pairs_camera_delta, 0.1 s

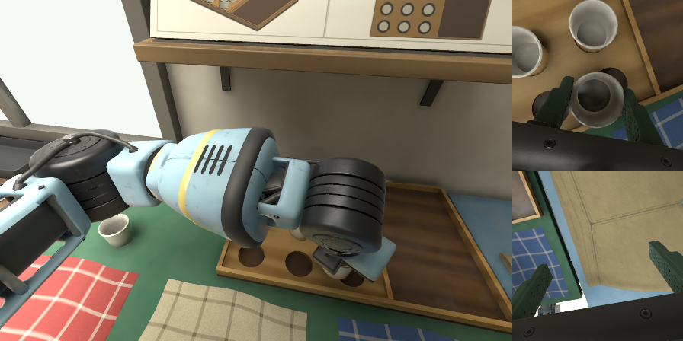R 522 106 154, 0 76 64, 98 13 -15, 110. L 142 137 387, 30 50 81, 72 45 -54, 53. Base. Head 12 40. Camera 1206, 0 -76 -64

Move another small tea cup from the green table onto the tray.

R: position x=+0 y=+0 z=+0 rotation rx=+0.1 ry=+0.0 rz=+0.0 | L: position x=+24 y=+8 z=+1 rotation rx=+0.1 ry=+0.3 rz=-0.1 grip=-2 | base forward=+0 left=+0 turn_left=+0.0
